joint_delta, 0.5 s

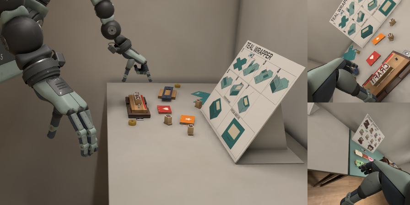R joints 149 65 40 115 69 10 -28, 483 -380 175, 0 0 -100, 94 -34 0, 81, tips 13 -10 103, 18 89 104, 3 90 105, -11 90 102. L joints 156 18 -15 133 7 19 -6, 435 341 103, 0 1 -100, -95 -32 0, 59, tips 13 9 104, 12 -88 104, 5 -36 63, -8 -34 55. Torso joints 673. Base. Camera 738 -972 461, -17 93 -31, 98 19 4

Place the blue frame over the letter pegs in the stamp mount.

R500499500500500500501500 L497532473459476472438494t500495501i500506501m500500500r500500500 B500500500
